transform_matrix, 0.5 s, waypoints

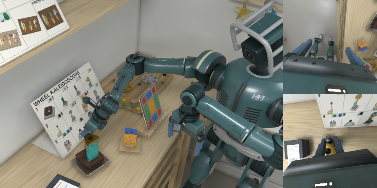R 549 -440 182, 25 -47 -85, -88 -47 0, 27. L 415 -31 340, 0 0 -100, 0 -100 0, 110. Base. Camera 1119 415 1145, -58 -55 -60, -72 69 6
right matrix: 0.398 -0.883 0.250 0.549 -0.746 -0.470 -0.472 -0.440 0.534 0.001 -0.846 0.182; gripper: 0.027
left matrix: 1.000 0.000 0.001 0.415 0.000 -1.000 0.000 -0.031 0.001 0.000 -1.000 0.340; gripper: 0.110
base: 0.000 0.000 0.000

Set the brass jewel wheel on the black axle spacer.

right matrix: 0.398 -0.882 0.251 0.549 -0.746 -0.471 -0.470 -0.441 0.533 0.000 -0.846 0.206
left matrix: 1.000 0.000 0.000 0.415 0.000 -1.000 0.000 -0.031 0.000 0.000 -1.000 0.340
